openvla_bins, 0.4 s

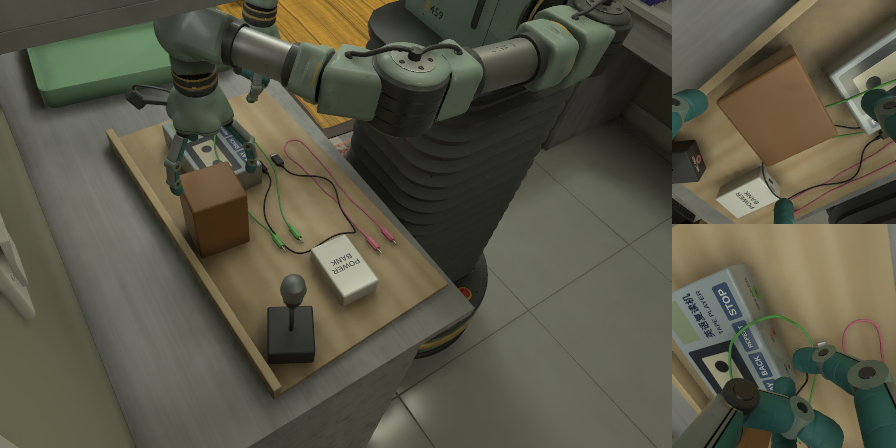R -171 -264 1012, -23 67 71, 94 33 -1, 24, tips 0 28 103, 14 8 146, -14 8 146. L -207 -101 819, -10 61 78, -48 -72 50, 121, tips 0 69 146, 59 -34 147, -59 -34 147. Base. Camera 1578, 10 -61 -79

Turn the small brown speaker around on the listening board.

121 160 141 143 52 77 43 128 128 128 128 128 128 128 128 128 128 143 141 128 128 128 218 128 128 128 128 128 128 128 128 128 128 128 128
